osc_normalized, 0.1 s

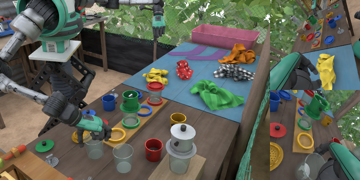R 276 -538 77, -1 -1 -100, 88 48 -1, 74, tips 15 3 125, 24 91 126, 6 91 126, -10 40 66, -21 39 59. L 507 196 221, 0 0 -100, 0 100 0, 5, tips 15 -32 124, 15 -61 125, 6 -44 74, -10 -40 66, -21 -39 60. Base. Camera 470 -1146 649, -6 86 -51, 100 6 -1

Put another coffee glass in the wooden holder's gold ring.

[-0.003, -0.001, -0.004, 0.000, 0.000, 0.000, -0.18, 0.003, 0.015, 0.002, 0.000, 0.000, 0.000, 0.000, 0.000, 0.000, 0.000, 0.000, 0.000, 0.000, 0.000, 0.000, 0.000, 0.000, 0.000, 0.000, 0.000, 0.000, 0.89, 0.000, 0.000, 0.000, 0.000, 0.000, 0.000, 0.000, 0.000, 0.000, 0.000, 0.000, 0.000, 0.000, 0.000, 0.000, 0.000, 0.000, 0.000]
